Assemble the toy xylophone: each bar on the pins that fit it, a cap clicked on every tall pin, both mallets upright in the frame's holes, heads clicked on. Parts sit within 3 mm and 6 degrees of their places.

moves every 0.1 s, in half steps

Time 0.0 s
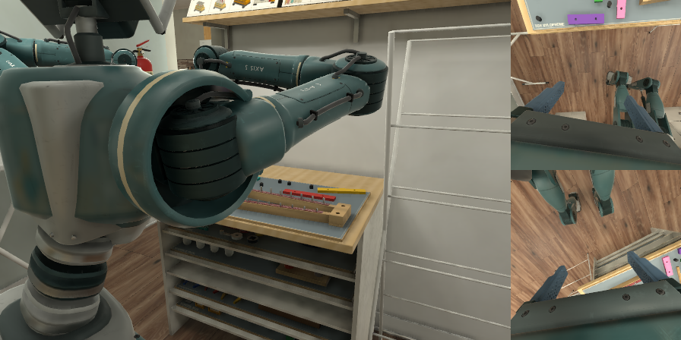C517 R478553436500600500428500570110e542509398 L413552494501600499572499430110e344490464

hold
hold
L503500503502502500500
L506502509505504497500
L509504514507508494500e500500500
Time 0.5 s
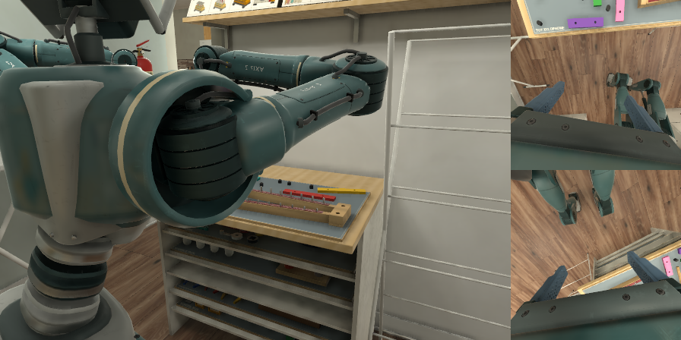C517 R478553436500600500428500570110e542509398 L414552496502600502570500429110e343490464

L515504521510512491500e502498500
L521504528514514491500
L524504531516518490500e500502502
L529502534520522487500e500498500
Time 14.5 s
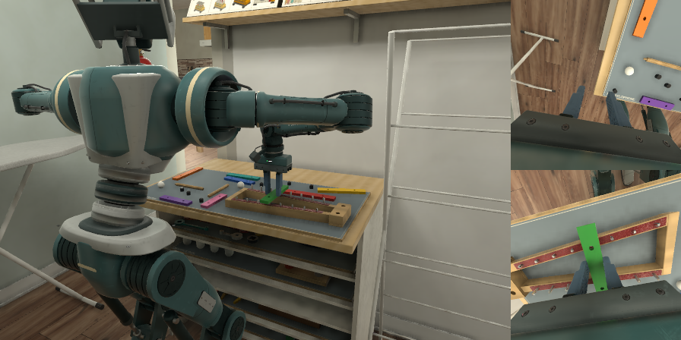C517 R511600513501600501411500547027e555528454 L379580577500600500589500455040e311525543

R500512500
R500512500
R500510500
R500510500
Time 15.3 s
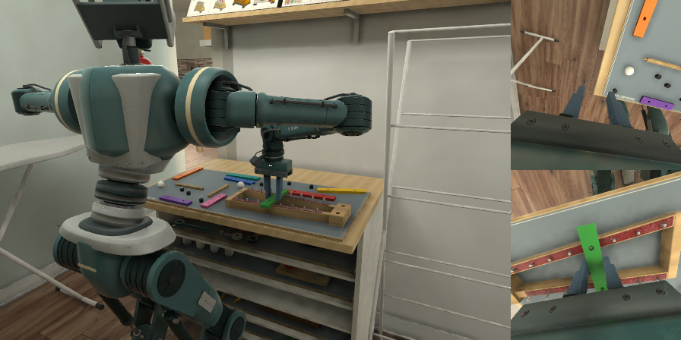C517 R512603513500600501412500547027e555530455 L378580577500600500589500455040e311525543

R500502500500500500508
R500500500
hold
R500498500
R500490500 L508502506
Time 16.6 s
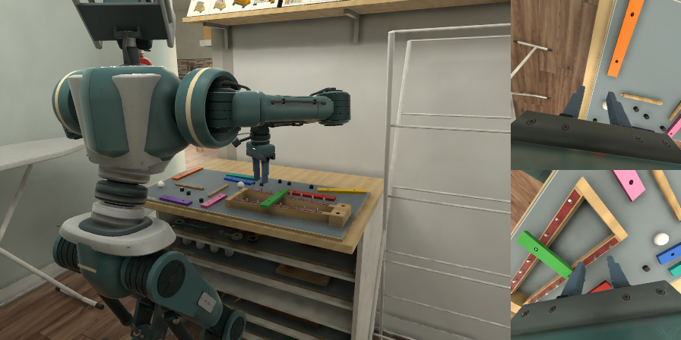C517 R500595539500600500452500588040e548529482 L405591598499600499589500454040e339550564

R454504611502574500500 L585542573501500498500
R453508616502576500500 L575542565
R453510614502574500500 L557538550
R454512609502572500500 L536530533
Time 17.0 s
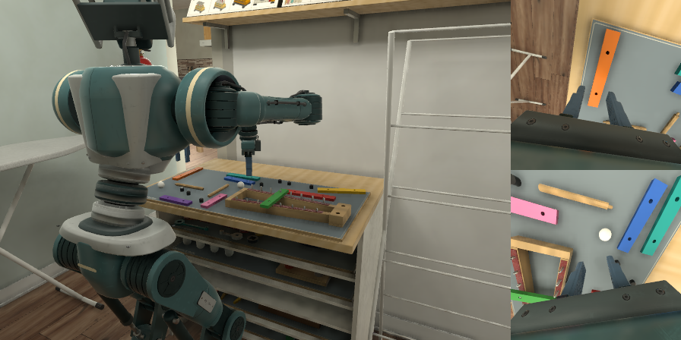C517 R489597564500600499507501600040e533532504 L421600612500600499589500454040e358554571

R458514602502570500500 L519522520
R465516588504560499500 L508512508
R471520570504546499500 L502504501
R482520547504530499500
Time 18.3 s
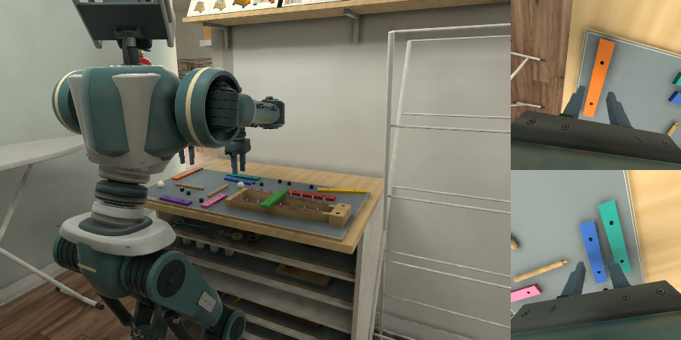C517 R480604587500600501557499582040e510536518 L423603614500600500589500454040e361554571

R501530498498500500500
R501534498
R500532500
R500522500500500498478
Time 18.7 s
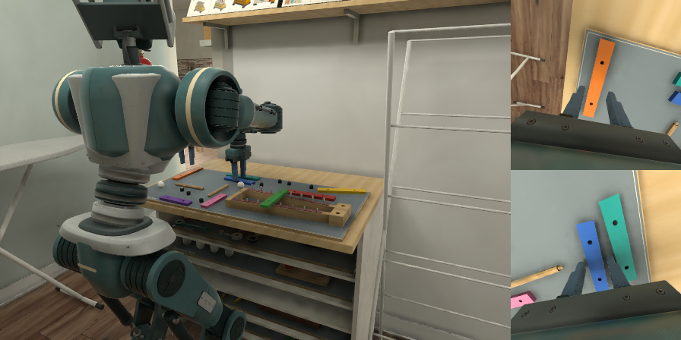C517 R480611586500600500557500582040e508540518 L423603614500600500589500454040e361554571

R500510500
hold
hold
hold
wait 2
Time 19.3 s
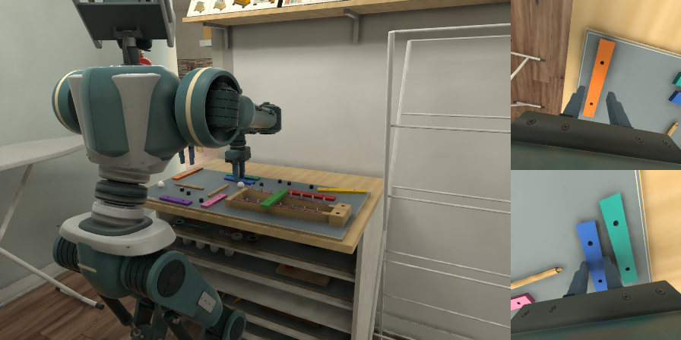C517 R480611586501600499557500582027e507541519 L423603614500600500589500454040e361554571

R500490500
R503478495500502502500
R512462481500510502500
R524452462500520500500
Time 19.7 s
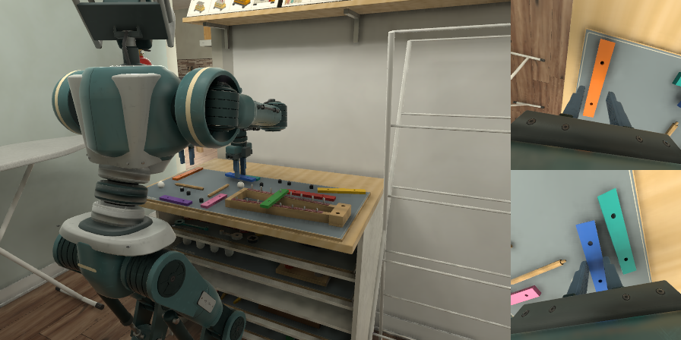C517 R482605583500600500561500579027e512538517 L423603614500600500589500454040e361554571

R539452438500532500500
R550460416498544500500
R559466402499550502500
R562472397499554502500
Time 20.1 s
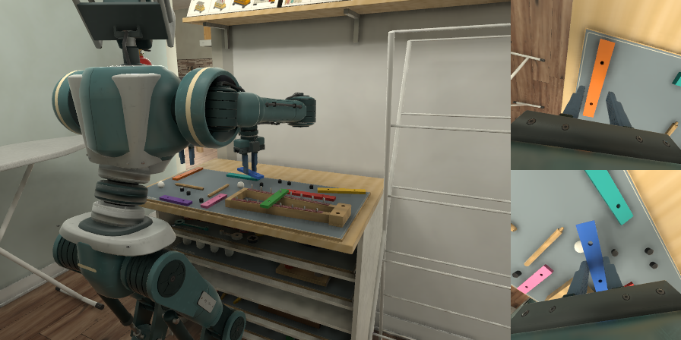C517 R493597565500600501584500555027e531533505 L423603614500600500589500454040e361554571

R564478395498556500500
R564482395498554500500
R564486395498554500500
R564488397498556500500
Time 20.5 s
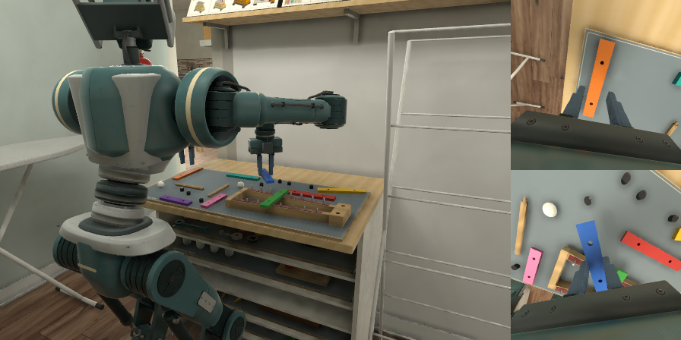C517 R508593542500600501599500516027e548531483 L423603614500600500589500454040e361554571

R564492395498556500500
R564496395498554500500
R563502399498552500500e521486380
R560506404498550500500
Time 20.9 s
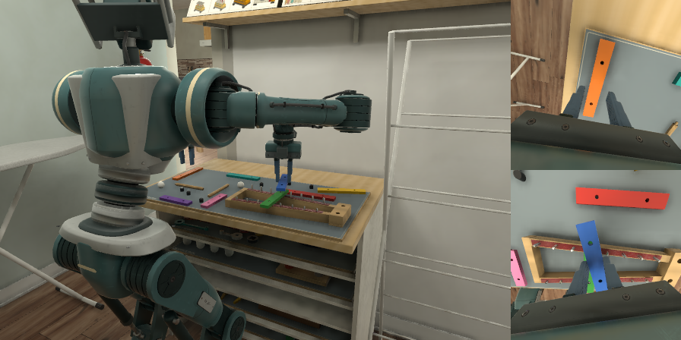C517 R522592520500600501597500476027e555529456 L423603614500600500589500454040e361555571

R550510416498544500500
R538512436498534500500
R524516462500522498500
R514516480500512498500
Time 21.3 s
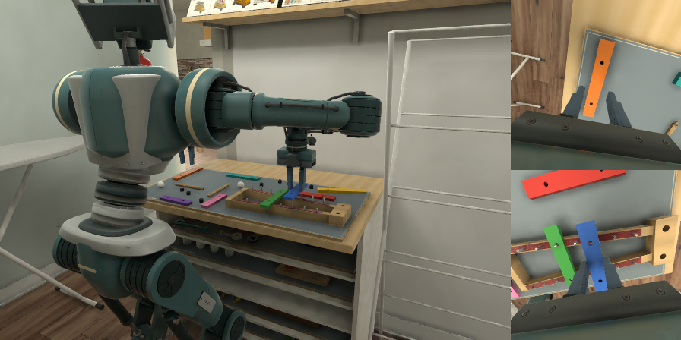C517 R529595508501600500589500454027e555528439 L423603614500600500589500454040e361555571

R506510490
hold
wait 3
R500502500
R500506500499498502500
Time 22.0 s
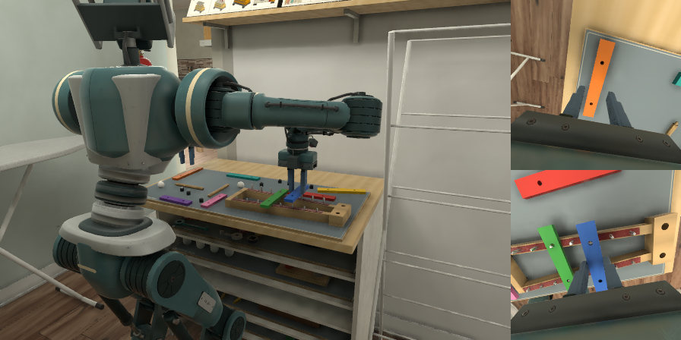C517 R530596507501600500589499454027e555528438 L423603614500600500589500454040e361555571

R500510498
R500512498
R500512500
R500510500
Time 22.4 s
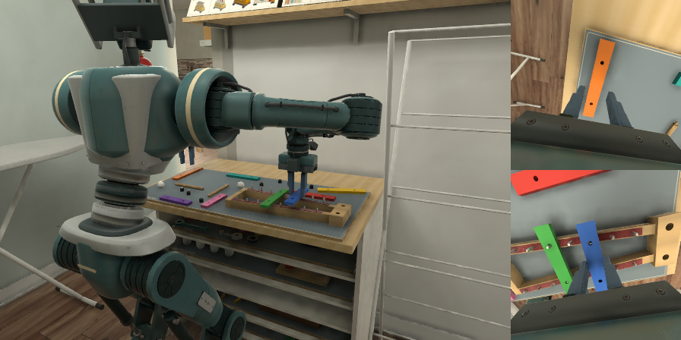C517 R530599507500600499589500454027e555529438 L423603614500600500589500454040e361555571

R500510500
R500512500
R500512500
R500510500
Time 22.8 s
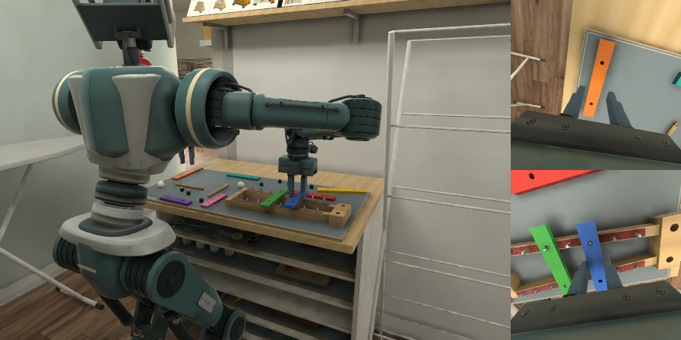C517 R530601507500600499589500454027e555530438 L423603614500600500589500454040e361555571

R500510500
R500510500
R500508500
hold
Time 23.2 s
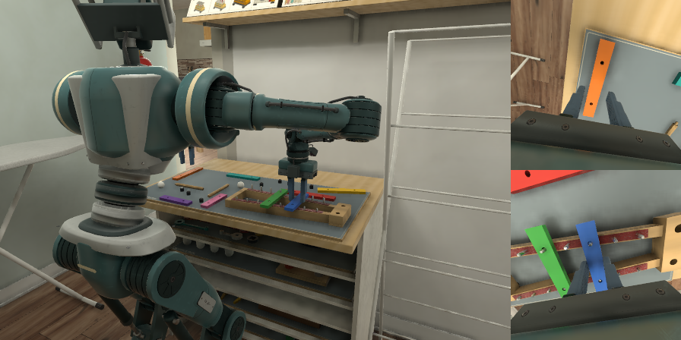C517 R530603507500600499589500454027e555530439 L423603614500600500589500454040e361555571

hold
L500510500500502500500
L500522500
L502534500499500502500
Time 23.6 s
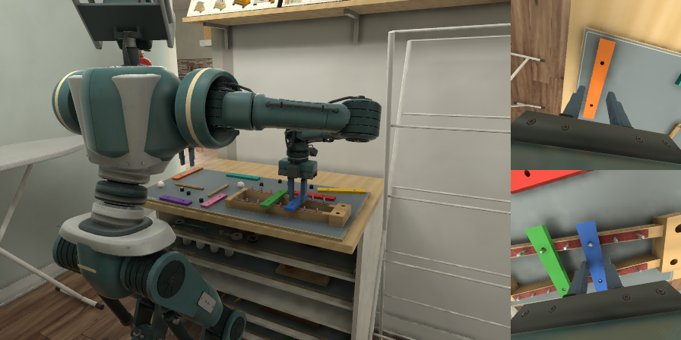C517 R530603507500600499589500454027e555530439 L423605614500600500588500453040e361555571

L502540500499500502500
L500536500
R500500500500500500510 L500526500500502500478
R500500500500500500508
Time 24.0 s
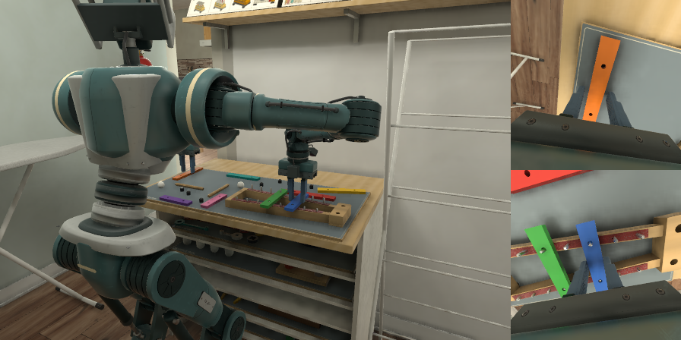C517 R530603507500600499589500454032e555530439 L423613614499600499588501453040e363558570

L500504500
L500500500
hold
hold
R500498500 L500498500
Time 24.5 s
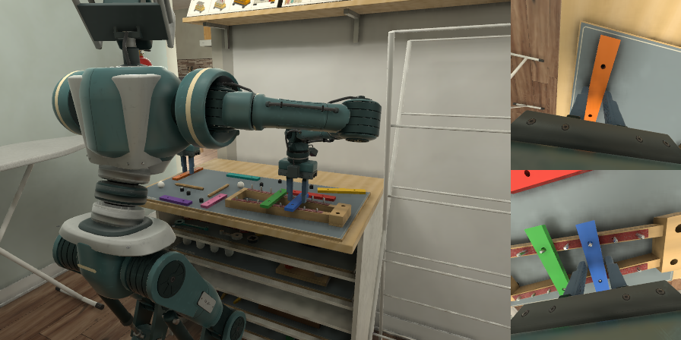C517 R530603507500600499589500454035e555530439 L423613614499600499588501453027e363558570

R500490500 L500488500
R502480501500502500505 L503476495
R515472513500512500500 L518468479
R529470528500522500500 L535468457
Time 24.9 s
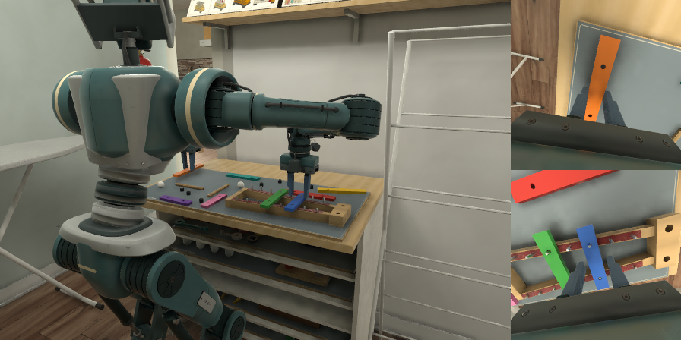C517 R532598509499600499586500449040e555529439 L426608611499600499588500453027e362557571

R548476548500538500500 L554470434
R564486563500550500500 L567472417e532516497
R579492574500560500500 L577474406
R585498581500566498500e500500570 L578478402e548500503
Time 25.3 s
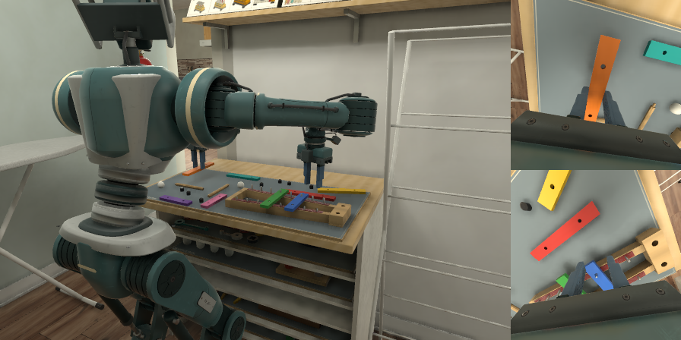C517 R547595523499600499559500419040e556529448 L441602592499600500588501453027e369559570

R588504586500570498500e496500579 L579482399e552480512
R589510584501568498500 L580484401e560480511
R584514579501566498500 L580486401e569480506
R579516574501562496500 L580486401498500499500e577474503
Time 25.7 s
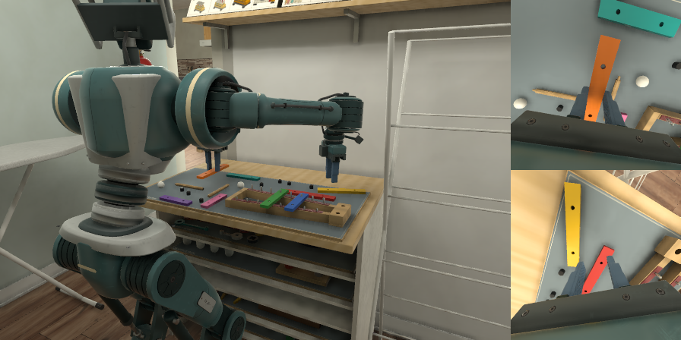C517 R565598542499600500512500401040e554531466 L459598570499600500588501453027e382555572

R566518563499550496500 L580488401e583478495
R550520546500538498500 L578490402
R532520530501524498500 L580490401e593492474
R518518516501512498500 L580490401e596478471
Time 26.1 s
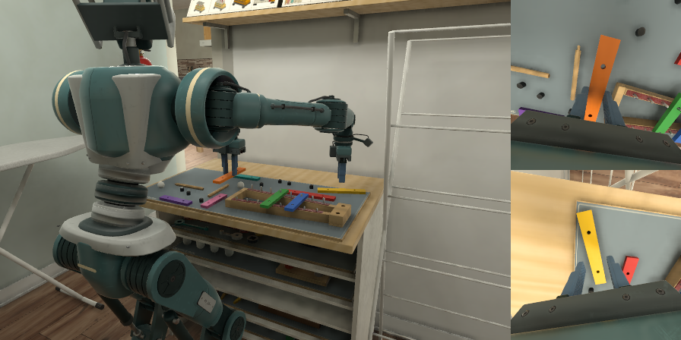C517 R574602551499600499487499401040e548533481 L477596549499600499588500453027e402552569

L580494401
L578498404
L569500416
R502500500 L554504432
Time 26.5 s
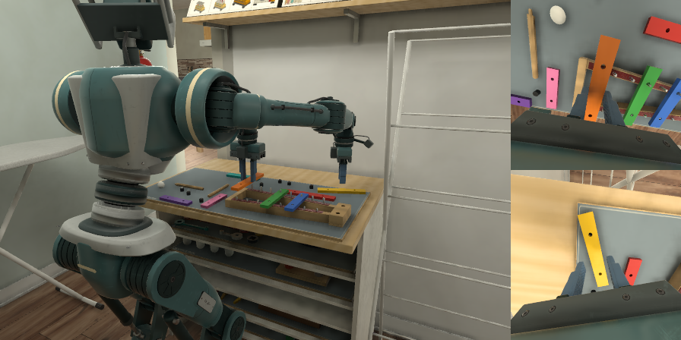C517 R575602551499600500486500401040e547534483 L493595529499600500588501453027e422549560

L535508457
L521510475
L510506489
hold
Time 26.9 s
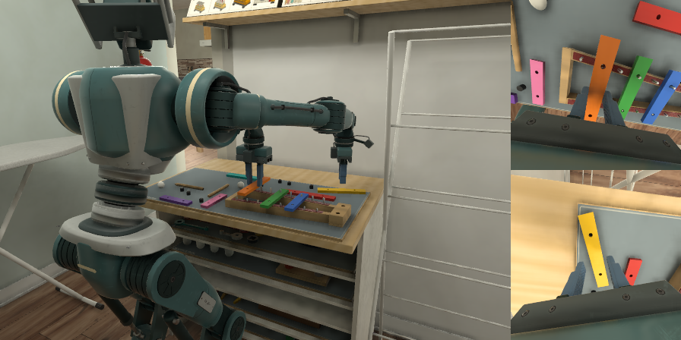C517 R575602551500600500486500401040e547534483 L497597524500600500588500453027e428549555

L500500500
hold
R500500500500502500500
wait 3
L500504498
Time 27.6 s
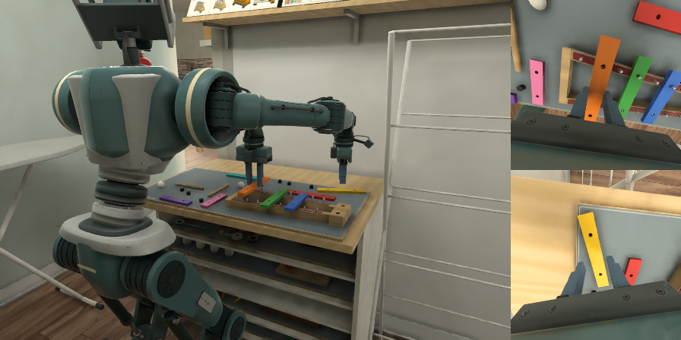C517 R575602551500600500485500401040e547534483 L497597524500600500588500453027e428549555

L497508497500498502500
L497512497
L500512498
L500510498
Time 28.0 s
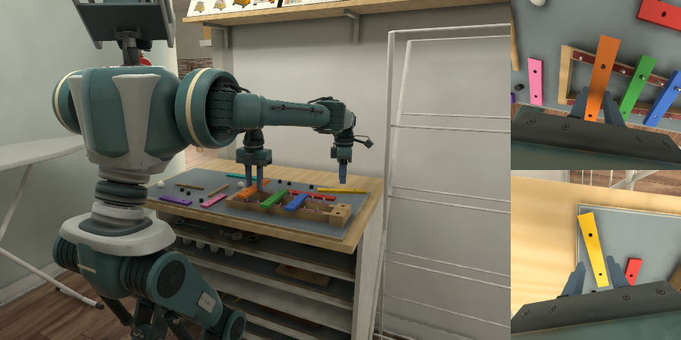C517 R575602551500600500485500401040e547534483 L496599524499600500589501454027e428550554

L500510498
L500512500
L500512500
L500510500
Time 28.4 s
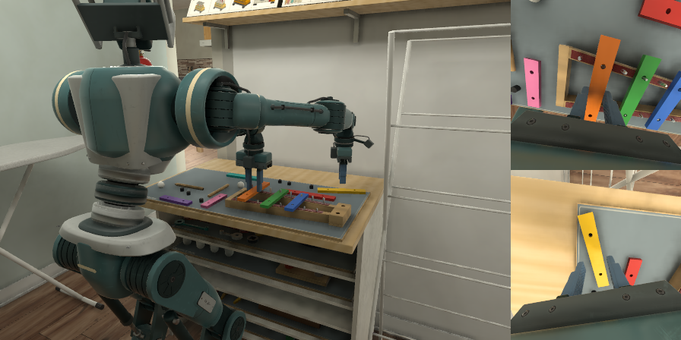C517 R575602551500600500485500401040e547534483 L496601523499600500588501453027e427551554

L500510502
L500512502
L500512500
L500508500
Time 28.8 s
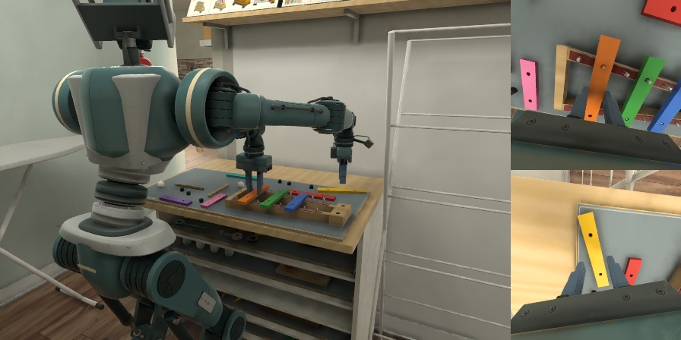C517 R575602551500600500485500401040e547534483 L496604524499600500589501453027e427552553

L500504500
hold
hold
R498508500
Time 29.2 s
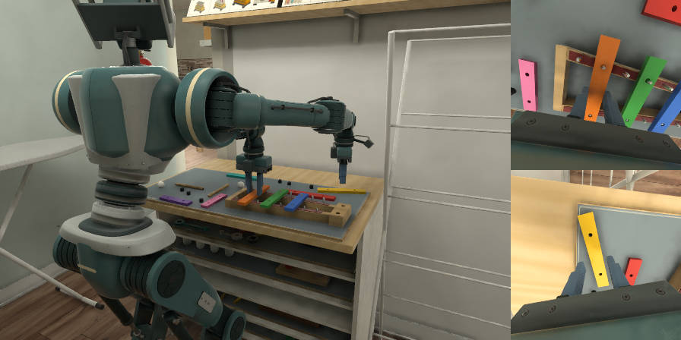C517 R575603551500600500485500401040e547534483 L496604524499600500589501453027e427552553

R499518502
R499530502
R498536500502500500500
R500530498
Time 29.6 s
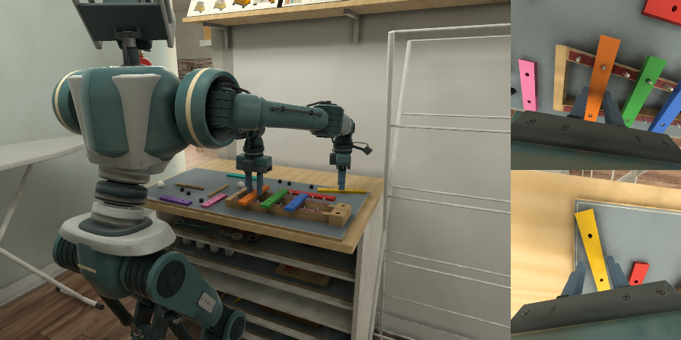C517 R574609551500600500485500401040e546537484 L496604524499600500588501453027e427552553

R500520498500500500478 L500502500498500500510
R500512500 L500502500498500500508
L500500500
hold
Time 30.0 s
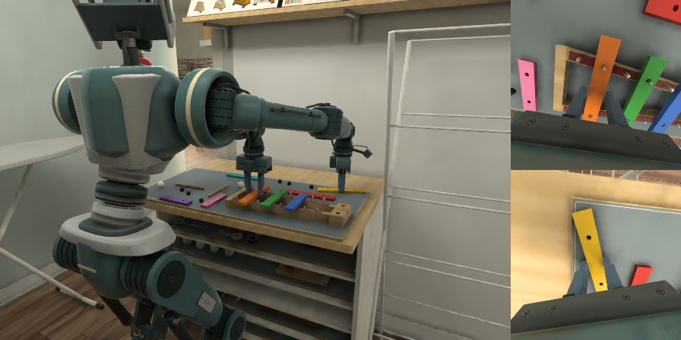C517 R574611551499600500485500401027e546538484 L496605524499600499589501453035e427552553

R500498500 L500496498
R500488500 L500488500
R500474500 L495476503500500500493
R500456500 L474466510e482496519
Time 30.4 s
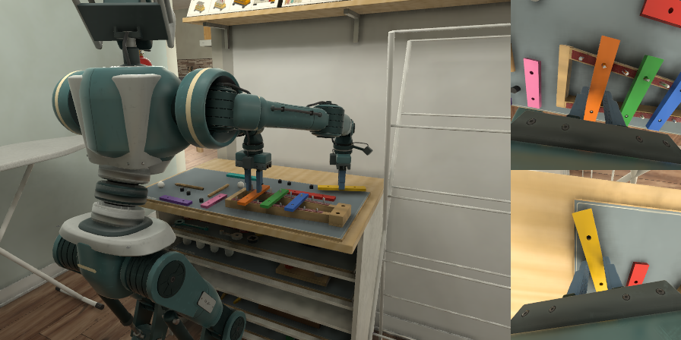C517 R574607551500600500485500401027e546537483 L495601524499600499588500453028e427551554

R500444500 L450462522e461496536
R500450500 L422464535e437488556
R498466500 L399464542e413476569
R500484500 L386468547e400474566
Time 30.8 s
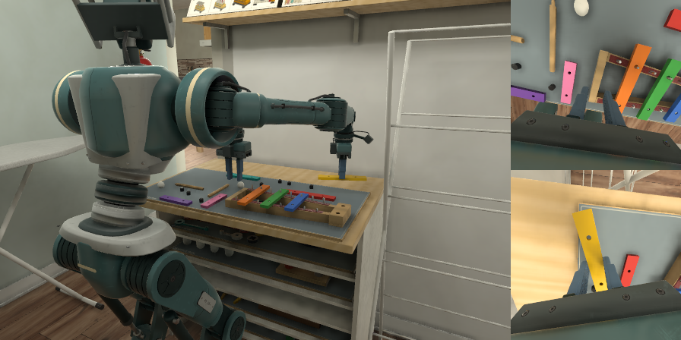C517 R574598551500600500485500401027e548532482 L477593532500600499588500453028e413548565

L380472550e389462563
R500500500 L378476551e381462552
L380480549500500502500
L380484549
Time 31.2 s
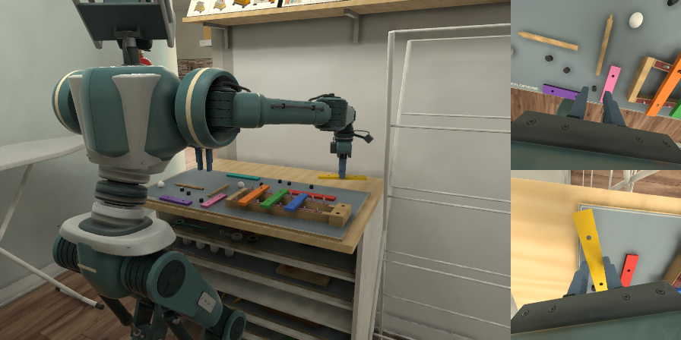C517 R574598551500600500485500401027e548532482 L451588543500600500589500454028e387542576

L382486550
L380488550
L382492548500500500500
L395498543
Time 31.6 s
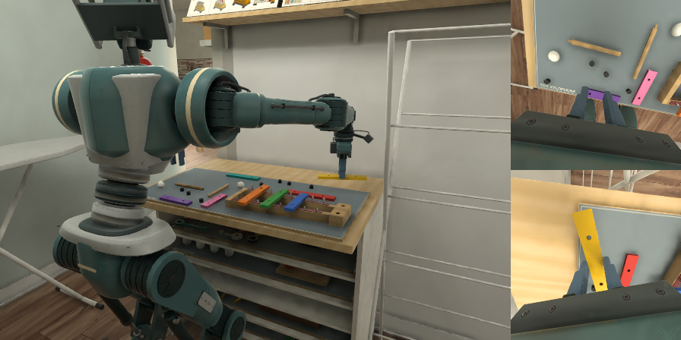C517 R574598551500600500485500401027e548532482 L425585553500600500589499454028e356538575

L416502536
L444508525
L468510514
L487508505
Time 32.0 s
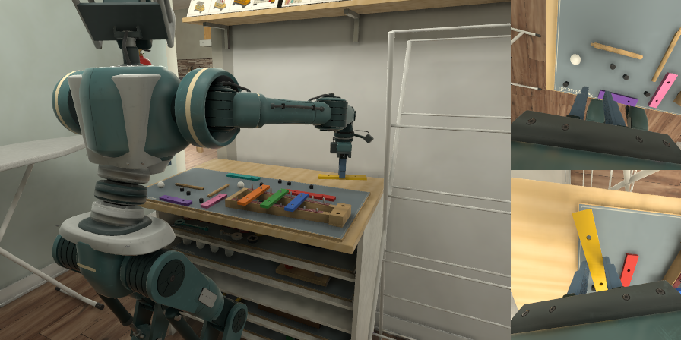C517 R574598551500600500485500401027e548532482 L414587558500600499589500454028e339536569

L496504501
hold
hold
B499500501
B498505508
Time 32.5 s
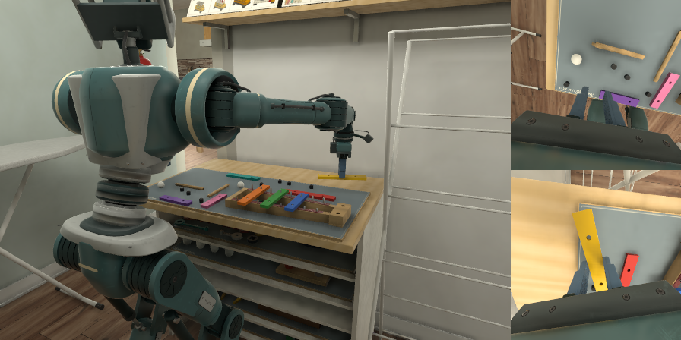C517 R574598552499600500485500401027e548532482 L413587558500600499589500454028e339536568

B494513521
B491521534
L496500501 B488525541
B488526543
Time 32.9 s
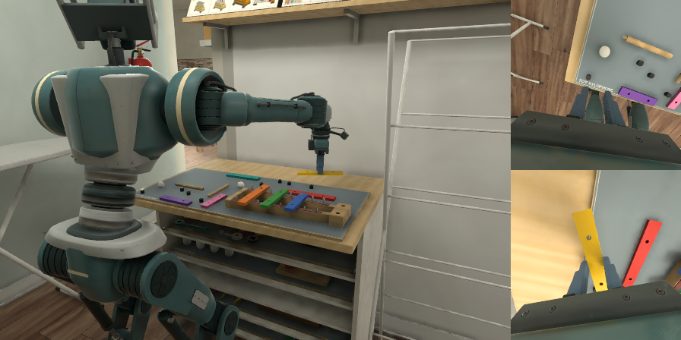C517 R553598568500600500496500400027e537532493 L393587557500600499593500464028e321536561

B489523538
B492516527
B496508513
hold
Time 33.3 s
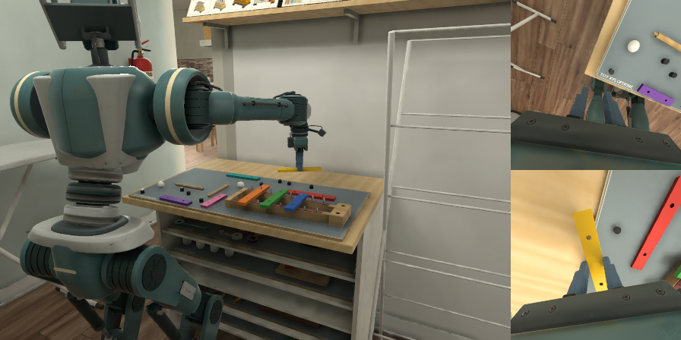C517 R539598577500600500503500400027e526532504 L380587555500600500595500470028e305536552

hold
hold
hold
hold
hold
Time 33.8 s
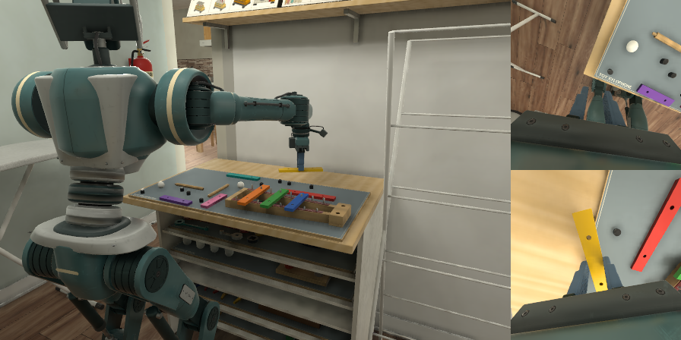C517 R540598576500600500502500400027e526532503 L381587555500600499595500470028e305536552

R494498491500494500500
R484496477500488500500
R472494457500478500500
R459492438500466502500
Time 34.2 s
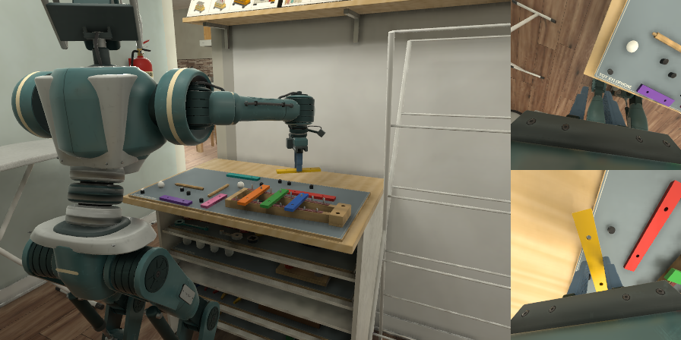C517 R537597571500600500512500401027e530531497 L381587555500600499595500470028e305536552

R445490414499454502500
R433488398499444502500
R428490392499440502500
R425490388499440502500
